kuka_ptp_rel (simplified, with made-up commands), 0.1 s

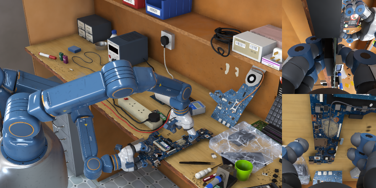R joints 29 53 23 76 -45 46 -80, 598 -313 862, 19 5 -98, -2 100 5, 63, tips 0 -43 113, 15 42 114, -15 42 114. L joints -10 118 42 82 162 96 -63, 446 -271 805, 97 -26 0, 0 0 100, 7, tips 0 18 114, 16 -12 120, -15 -10 119. Torso joints 170. Camera -288 -1274 1800, 50 70 -50, 81 -59 -2

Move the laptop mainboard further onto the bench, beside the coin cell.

R: PTP_REL {A1 0.12, A2 0.29, A3 -0.27, A4 0.23, A5 -0.18, A6 -0.82, A7 0.37}
R: GRIP(63.2)
L: GRIP(0.0)
